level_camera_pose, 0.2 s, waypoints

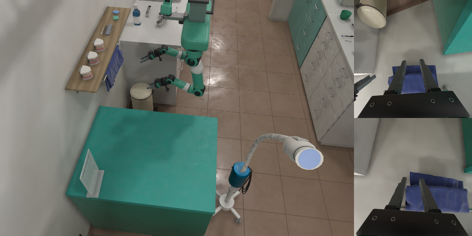R -290 1578 1864, -84 54 5, -6 0 -100, 36. L -205 1602 1562, -75 60 27, -34 0 -94, 36. Base. Camera 2534, 1 79 61, 100 -2 0
R428894716416554505494500400036 L449900641425560527466500406036 B500500500

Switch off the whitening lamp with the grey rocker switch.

R438906719423563508490500400036 L466910636433570525464499407036
